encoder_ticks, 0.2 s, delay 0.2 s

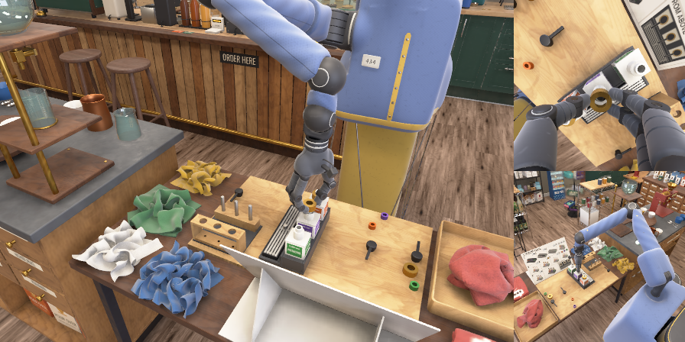R joints 114 24 -119 110 -65 13 -148, 717 -63 164, 2 0 -100, 79 -62 2, 27, tips 0 -25 176, 15 25 178, -15 24 178. Torso joints 644. Base. Camera 1486 165 803, -74 -38 -56, -45 89 -1
3345,2317,693,3296,1305,2197,361,27,0,-25,176,15,25,178,-15,24,178,644,0,0,2048

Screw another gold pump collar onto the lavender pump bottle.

3336,2316,691,3294,1309,2186,361,13,0,-15,173,15,16,175,-15,14,175,644,0,0,2048
